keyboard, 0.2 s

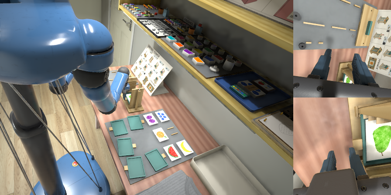R -38 881 1006, 1 100 0, 92 -1 40, 31. L -237 745 1191, 41 85 33, 79 -51 34, 46. Base. Camera 954, 11 64 76, 99 -17 0

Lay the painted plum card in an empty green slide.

R> a2 f2 s43
